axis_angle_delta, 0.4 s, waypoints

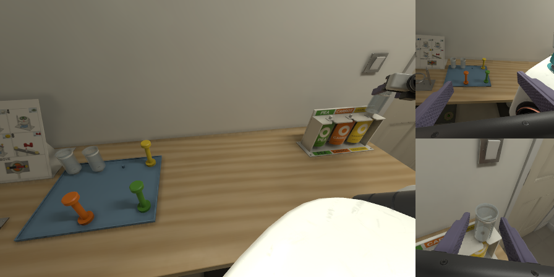R 121 -987 1133, 31 -82 -49, -93 -36 0, 60. L 149 273 1325, 68 -65 -34, -60 -76 25, 128. Base. Head -43 36. Camera 134 -60 1371, 59 -55 -59, -68 -73 0

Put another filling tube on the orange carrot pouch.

right position: 3.4 6.3 2.7; rotation: 0.04 0.06 1.00 6.5; gripper: 6.3
left position: 0.0 0.0 0.0
base: 0.0 0.0 0.0
